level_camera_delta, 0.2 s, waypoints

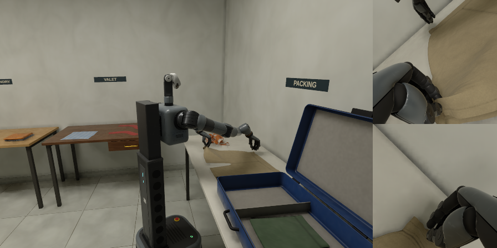R 568 666 1729, 0 100 -1, 95 0 30, 0, tips 16 41 123, 24 57 125, 6 56 125, -13 56 121. L 170 658 1791, -1 100 0, -99 -1 -13, 0, tips 17 -44 120, 25 -59 124, 6 -58 124, -13 -52 121. Base. Camera 723, 0 25 97, 100 2 0

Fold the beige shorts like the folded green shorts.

R495501503500503501512t500491500i501506500m500506500r500506500 L502501500500500500500t504474486i498521491m500510496r500500500 B500500500
